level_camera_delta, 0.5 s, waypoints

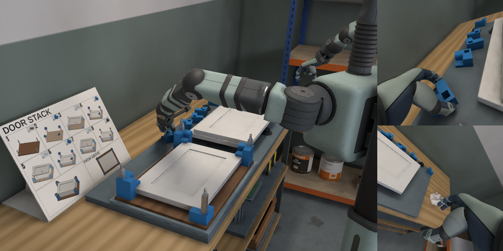R 534 494 1637, -1 100 0, -65 -1 76, 62, tips 12 2 105, 20 77 105, 5 77 105, -8 34 55. L -47 670 1422, 35 91 21, 53 -1 -85, 50, tips 12 -6 105, 20 -69 105, 5 -69 105, -8 -34 55. Base. Camera 716, 1 41 91, 100 -3 0

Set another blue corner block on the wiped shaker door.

R500500500500500500499t500500500i500500500m500500500r500500500 L500500500500500500482t502474496i499513498m500513497r500500497 B500500500
